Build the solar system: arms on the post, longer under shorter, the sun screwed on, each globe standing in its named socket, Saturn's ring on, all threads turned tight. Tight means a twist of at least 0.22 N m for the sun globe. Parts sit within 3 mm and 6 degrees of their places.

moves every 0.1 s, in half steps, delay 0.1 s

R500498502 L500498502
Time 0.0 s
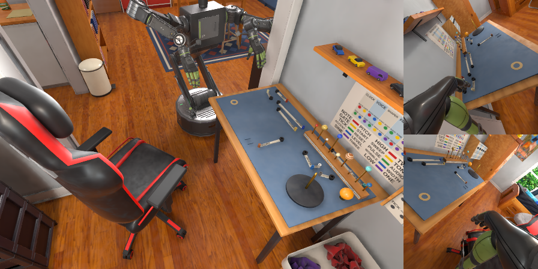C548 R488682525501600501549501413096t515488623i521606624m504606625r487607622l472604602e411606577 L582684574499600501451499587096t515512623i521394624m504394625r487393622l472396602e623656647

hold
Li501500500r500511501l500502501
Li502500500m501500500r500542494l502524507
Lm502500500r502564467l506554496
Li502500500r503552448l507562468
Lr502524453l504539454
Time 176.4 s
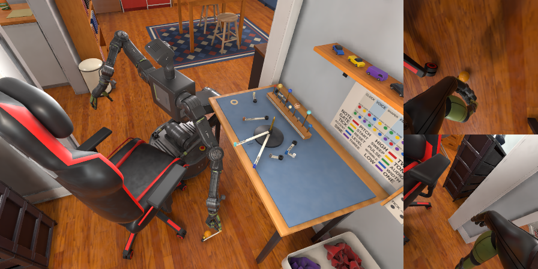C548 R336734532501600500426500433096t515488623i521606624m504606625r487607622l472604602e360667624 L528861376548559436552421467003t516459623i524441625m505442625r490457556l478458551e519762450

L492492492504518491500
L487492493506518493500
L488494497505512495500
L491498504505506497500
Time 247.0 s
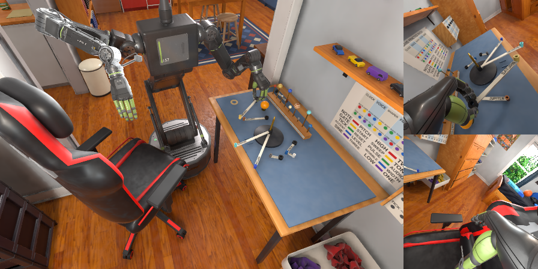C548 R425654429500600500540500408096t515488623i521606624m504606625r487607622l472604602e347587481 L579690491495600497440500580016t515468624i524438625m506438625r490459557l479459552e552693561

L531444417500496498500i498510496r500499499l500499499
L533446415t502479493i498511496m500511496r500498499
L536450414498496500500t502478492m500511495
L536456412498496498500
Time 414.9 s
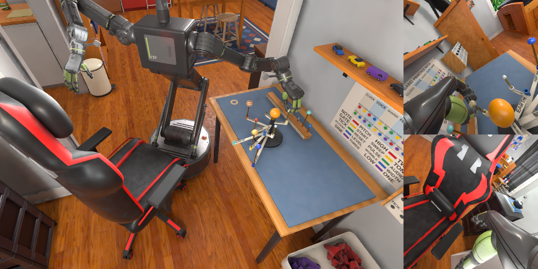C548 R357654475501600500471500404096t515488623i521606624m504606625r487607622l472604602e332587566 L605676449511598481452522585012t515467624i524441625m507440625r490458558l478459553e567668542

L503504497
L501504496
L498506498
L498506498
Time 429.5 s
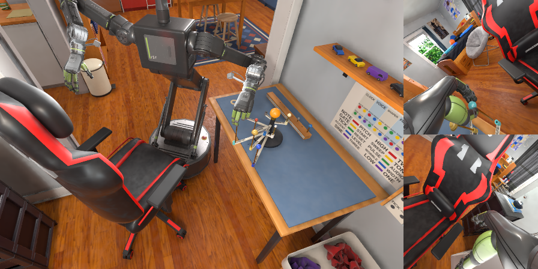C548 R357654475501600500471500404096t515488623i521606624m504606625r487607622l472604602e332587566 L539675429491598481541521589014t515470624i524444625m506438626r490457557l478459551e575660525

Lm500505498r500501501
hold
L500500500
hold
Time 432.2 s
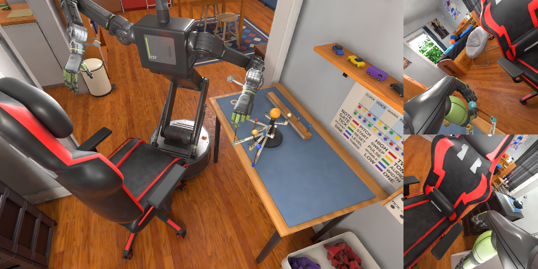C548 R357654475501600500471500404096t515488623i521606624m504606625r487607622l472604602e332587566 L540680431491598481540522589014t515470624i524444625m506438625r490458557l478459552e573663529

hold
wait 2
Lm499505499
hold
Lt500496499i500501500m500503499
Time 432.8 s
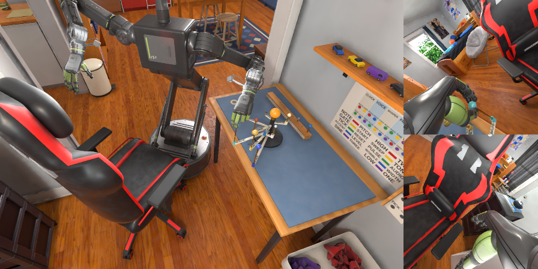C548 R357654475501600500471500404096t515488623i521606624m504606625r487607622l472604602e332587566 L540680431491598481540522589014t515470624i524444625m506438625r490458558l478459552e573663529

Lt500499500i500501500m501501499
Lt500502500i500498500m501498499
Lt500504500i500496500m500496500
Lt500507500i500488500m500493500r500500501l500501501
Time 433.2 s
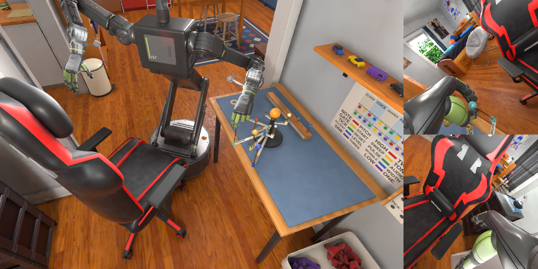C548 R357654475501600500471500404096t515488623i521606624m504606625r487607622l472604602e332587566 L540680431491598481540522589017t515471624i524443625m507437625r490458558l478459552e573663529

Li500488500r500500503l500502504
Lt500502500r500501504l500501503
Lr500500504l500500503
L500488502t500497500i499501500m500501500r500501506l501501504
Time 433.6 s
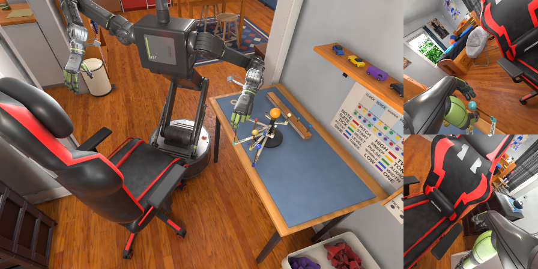C548 R357654475501600500471500404096t515488623i521606624m504606625r487607622l472604602e332587566 L540680431491598481540522589031t515477624i524431625m507431625r490459561l478460555e573663529

L503464507t501493499i499504499m499503499r500501503l501501503
L509446514498500498500t500499500i500499500m499500500r500501503l501501503
L521444523497500493500t500496500i500501500m500502500r500501500l500500501
L539454535496500489500t500502501i500498501m500499501r500500501
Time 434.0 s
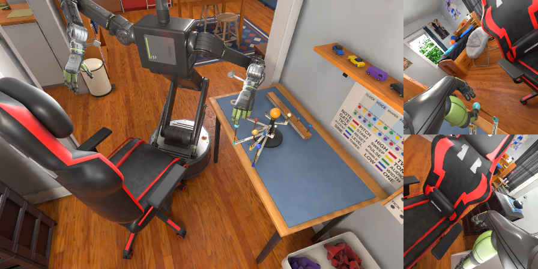C548 R357654475501600500471500404096t515488623i521606624m504606625r487607622l472604602e332587566 L541672433492598480541522589026t515473624i524432625m506432625r490460565l479461559e574662529

L559466548495502487500t500497500i500502500m500502500r500500499l500500499
L573478558493502484500t500501500i500499500m500501500r500500501l501500500
L581488559493502484500i500502500
L581494557495502485500e479510549
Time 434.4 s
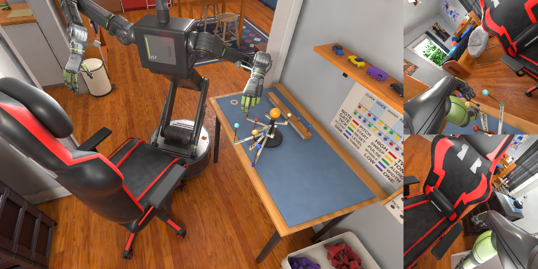C548 R357654475501600500471500404096t515488623i521606624m504606625r487607622l472604602e332587566 L556665444502597474544522587024t515472624i524432625m506433625r490460565l479461559e569666538

L584502556495500485500
L584508556495500487500
L582510553494502488500
L583514551496502489500
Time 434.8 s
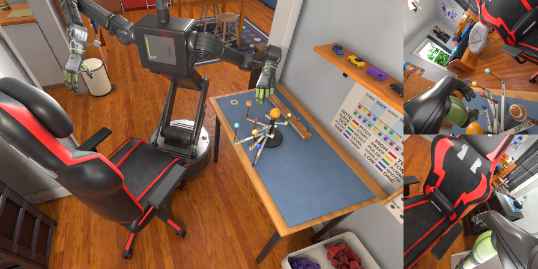C548 R357654475501600500471500404096t515488623i521606624m504606625r487607622l472604602e332587566 L575666457512595470547522586025t515473624i523434625m506433625r490460566l479461559e564669547

L583518550496500489500
L585522550496500491500
L584526548497500493500
L584530546499500494500
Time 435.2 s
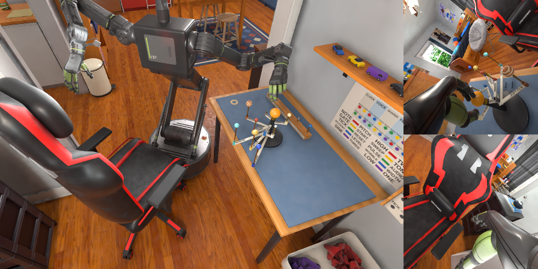C548 R357654475501600500471500404096t515488623i521606624m504606625r487607622l472604602e332587566 L594670468518592466549522584025t515473624i523434625m506433625r490460566l479461559e562670551

L583536541
L582540537
L581546533
L578554526
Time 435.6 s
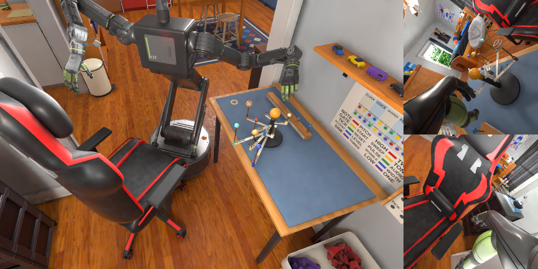C548 R357654475501600500471500404096t515488623i521606624m504606625r487607622l472604602e331587566 L613679477519592465550522584025t515473624i523434625m506433625r490460566l479461559e564668549

L572566518
L562572508
L547574492
L531572482
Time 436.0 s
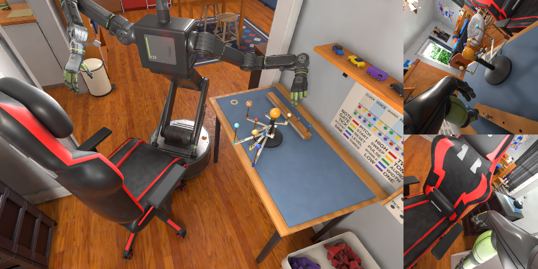C548 R357654475501600500471500404096t515488623i521606624m504606625r487607622l472604602e332587566 L629694480519592465550522584025t515473624i523434625m506433625r490460566l479461559e568667541

L519562480
L510542484
L502516490
L498502498
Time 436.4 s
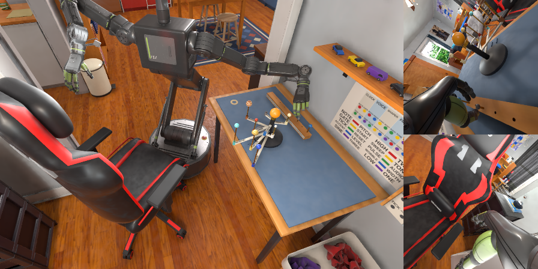C548 R357654475501600500471500404096t515488623i521606624m504606625r487607622l472604602e332587566 L633706477519592465549521584025t515473624i523434625m506433625r490460566l479461559e569668535

hold
hold
hold
L504516493t500498500i500502500m500502500
L507532489t500497500m500501500r500500499
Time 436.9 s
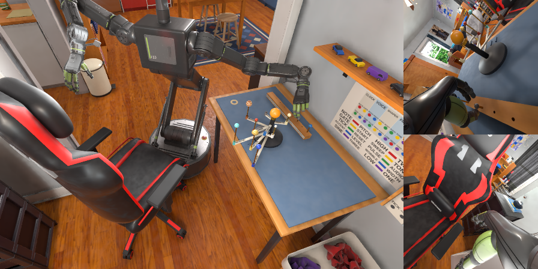C548 R357654475501600500471500404096t515488623i521606624m504606625r487607622l472604602e332587566 L633707476520592466549521584025t515473624i523434625m506433625r490460566l479461559e569668534

L504522493t500496500i500504500m500504500r500499500
L498506498t500496500i500505500m500505500r500499500
Lt500496500i500505500r500500501
Lt500496500i500505500m500505500
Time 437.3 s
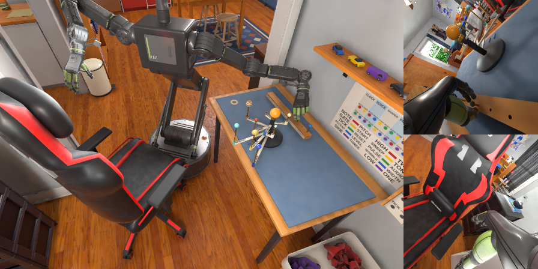C548 R357654475501600500471500404096t515488623i521606624m504606625r487607622l472604602e332587566 L634711475519592466549521584016t515469624i524439625m506438625r490459566l479461559e570668533

Lt500497500i500505500m500505500
Lt500496500i500505500m500502500
Lt500496500i500505500m500499500
Lt500501500i500506500
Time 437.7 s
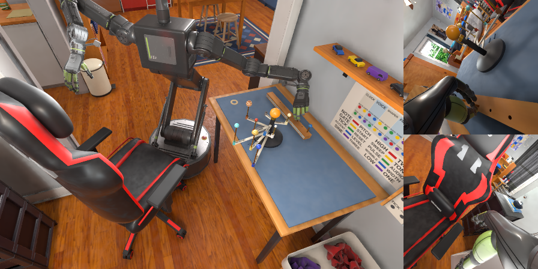C548 R357654475501600500471500404096t515488623i521606624m504606625r487607622l472604602e332587566 L634711475520592465549521584008t515465624i524445626m506441626r490460567l479461559e570668533

Lt500498499i500501499m500504499r500500499
Lt500494498i499502498m500507497r500500497l500499498
Lt500495498m500505498l500500497
L498494498t500495499r500500497
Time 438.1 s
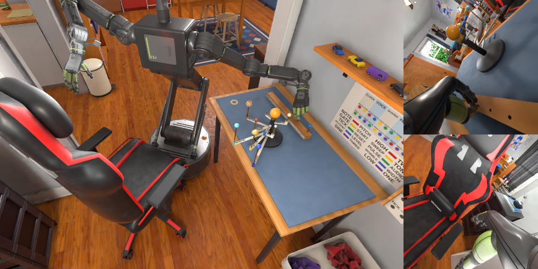C548 R357654475501600500471500404096t515488623i521606624m504606625r487607622l472604602e332587566 L634711475520592466549521584006t515464624i523447625m506441625r490460565l479461558e570668533

L498470498m500504499r500500497l500500498
L498442502r500500497l500499498
L488430510500504500500i500501500
L473428519500508500500
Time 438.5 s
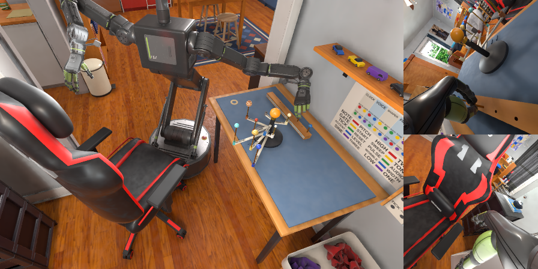C548 R357654475501600500471500404096t515488623i521606624m504606625r487607622l472604602e332587566 L634703476520592465550521584006t515464624i523447624m507441626r490460561l478460555e570666536

L455430527500512500500t500495498r500499498l500499499e489492549
L441432534500514500500t500493498i500502500m499505498l500499498
L431434534500516500500m499506498r500499498
L424436526500516500500t500493498i499502499r500499498l500500498
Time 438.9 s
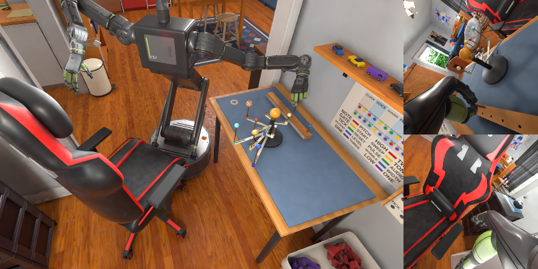C548 R357654475501600500471500404096t515488623i521606624m504606625r487607622l472604602e332587566 L623688482517592464557521579005t515464624i524447625m506441626r490459559l478459554e567665547

L421438515500518500500t500493498
L417440504500520502500r500499498
L417444487500522502500l501499499
L416448471500522502500
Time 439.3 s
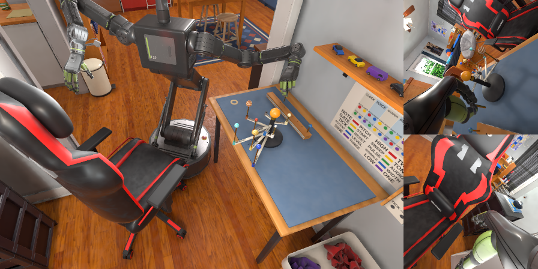C548 R357654475501600500471500404096t515488623i521606624m504606625r487607622l472604602e332587566 L606675485512592462568520571005t515464624i523447625m506441626r490458557l478459552e563666553

L423456452500522502500
L430464437500524502500
L439478425500522502500
L449492419500520500500e523492460
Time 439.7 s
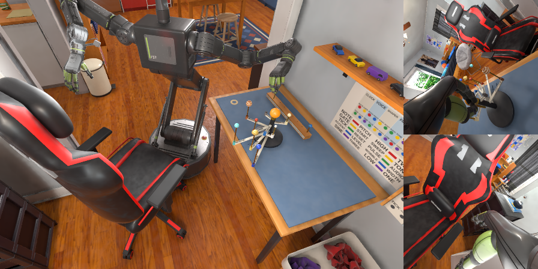C548 R357654475501600500471500404096t515488623i521606624m504606625r487607622l472604602e332587566 L589666474505592461579521558005t515464624i523447625m506441626r490458557l479458551e566666547

L464510430500516500500e518496467
L477526448500512500500e508504475
L490538471498506502500e496514489
L496542489498504500500
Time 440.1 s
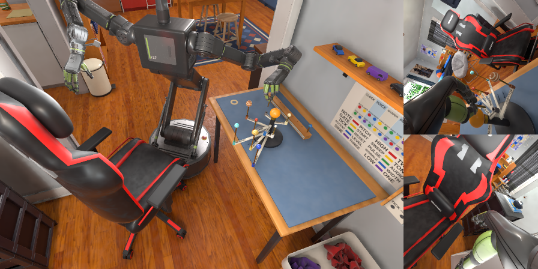C548 R357654475501600500471500404096t515488623i521606624m504606625r487607622l472604602e332587566 L582670461501592461585520549005t515464624i523447625m506441626r490458557l479458551e568666542

L498528498
L498508500500500500500t499493498i500501500m500506497
hold
hold
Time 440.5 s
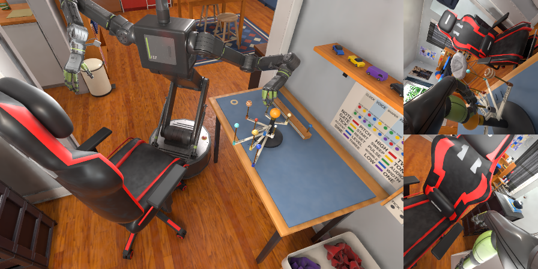C548 R357654475501600500471500404096t515488623i521606624m504606625r487607622l472604602e332587566 L582675461500592460585521548005t515464624i523447625m506441626r490458557l479458551e567668542

hold
L499500504498500498500
L498500508495500497500
L498500510495500497500
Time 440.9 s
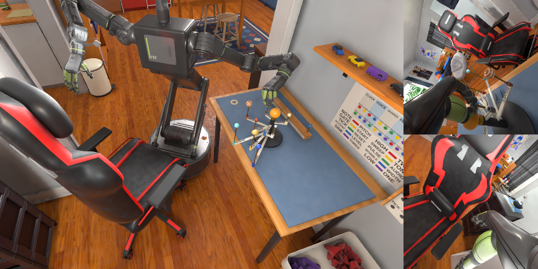C548 R357654475501600500471500404096t515488623i521606624m504606625r487607622l472604602e332587566 L582675461501591459585521548005t515464624i523447625m506441626r490458557l479458551e566669543

L498500510495500495500
L500502510495500495500
L499502506495500497500
L498504500
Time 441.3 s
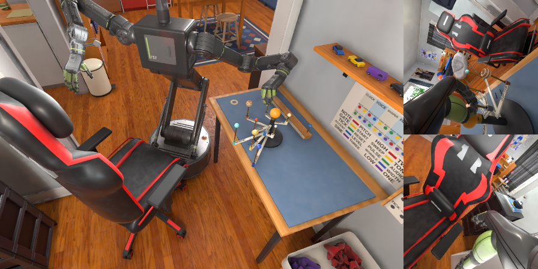C548 R357654475501600500471500404096t515488623i521606624m504606625r487607622l472604602e332587566 L582676464504589455586520547005t515464624i523447625m506442626r490458557l479458551e564671545

L497506493
L498506491
L498504491
L499504496t498493498m500507497
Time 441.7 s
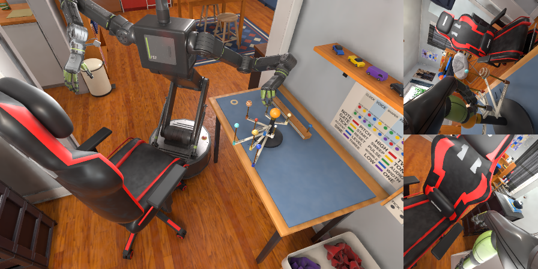C548 R357654475501600500471500404096t515488623i521606624m504606625r487607622l472604602e332587566 L582677463504589454586520547005t515464624i523447625m506441626r490458557l479458551e564671545

L498508500
L498508500
L498506500
L498506500
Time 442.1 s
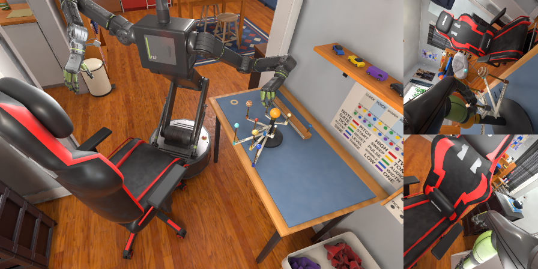C548 R357654475501600500471500404096t515488623i521606624m504606625r487607622l472604602e332587566 L582679463504589455586520547005t515464624i523448625m506441626r490458557l479458551e563672545

L498508500
L500508500
L500506500
L498502500
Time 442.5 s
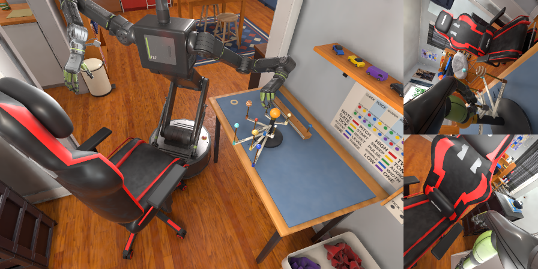C548 R357654475501600500471500404096t515488623i521606624m504606625r487607622l472604602e332587566 L582681463504589455586520547005t515464624i523448625m506441626r490458557l479458551e562673546

hold
hold
Lt500494499m500505498
Lt500498499m500502499
Lt500501500i500499500m500499500
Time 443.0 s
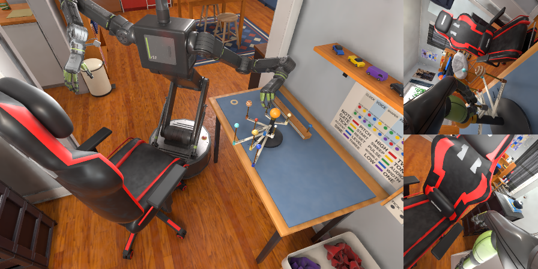C548 R357654475501600500471500404096t515488623i521606624m504606625r487607622l472604602e332587566 L582681463504589454586520547005t514464624i523448625m506441626r490458557l479458551e562673546

Lt500504500i500496500m500497500
Lt500505500i500493500m500495500
Lt500508500i500488500m500492499r500500503l500502504
Lt500505500m500496500r500501504l500501503
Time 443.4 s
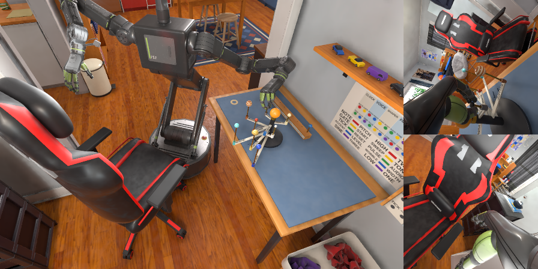C548 R357654475501600500471500404096t515488623i521606624m504606625r487607622l472604602e332587566 L582681463504589455586520547014t514468624i523443625m506437626r490458557l479458551e562673546

Lt501502500l501503504
L498494502t501503500i500495501m500498500r500503504l500501505
L497472512r500502504
L500454527502496500500t500503500
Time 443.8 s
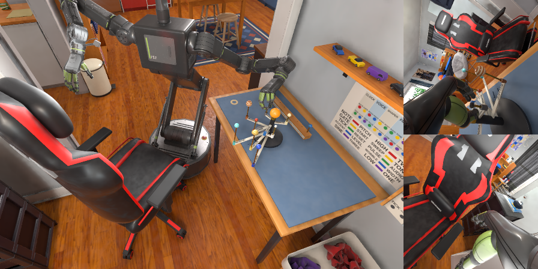C548 R357654475501600500471500404096t515488623i521606624m504606625r487607622l472604602e332587566 L581680464504589455586520547025t515473624i523433625m506433626r491460562l479461557e562672546

L512454540503488505500r500500502
L528466549504480509500
L547480556506472512500r500499501
L559490554506470512500r500499501e493482529
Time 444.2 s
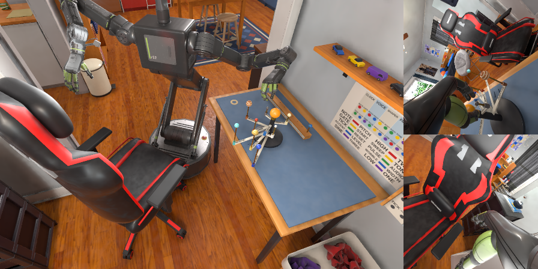C548 R357654475501600500471500404096t515488623i521606624m504606625r487607622l472604602e332587566 L586671474505590457579523557029t515475624i523432626m506432625r491461565l478461559e562669551

L566500546505468513500
L568508534505468513500l500500501
L571516522503468513500
L571518512501468513500
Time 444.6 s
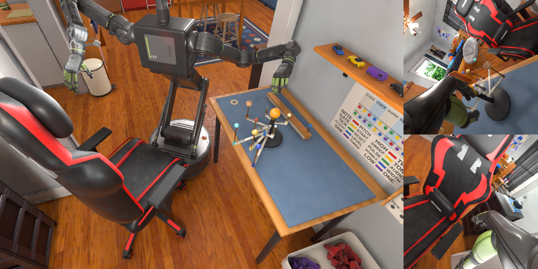C548 R357654475501600500471500404096t515488623i521606624m504606625r487607622l472604602e331587566 L601672483505592462560528575029t515475624i523432626m506432625r491460566l478461559e562666554

L572522500501468513500
L570524489501468513500
L571526475499468514500
L570530464499468514500
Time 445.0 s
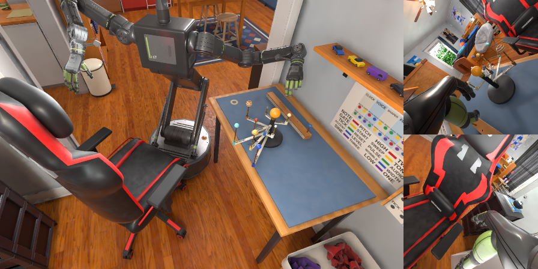C548 R357654475501600500471500404096t515488623i521606624m504606625r487607622l472604602e331587566 L618678483504593463537533587029t515475624i523432626m506432625r491460566l478461560e566665549

L568532454497466512500
L564532443495466511500
L560534434495468511500
L553536428496470509500
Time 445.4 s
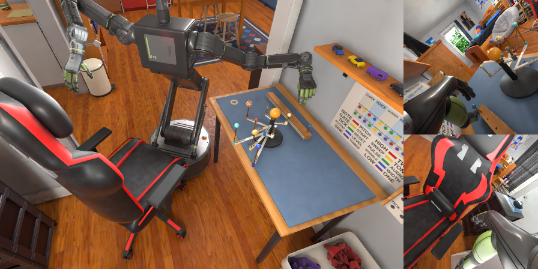C548 R357654475501600500471500404096t515488623i521606624m504606625r487607622l472604602e331587566 L632685472503592462510538592029t515475624i523432626m506432625r491460566l478461560e571664537

L540536433494474507500
L526534447495480505500
L513538462498488502500
L502538472
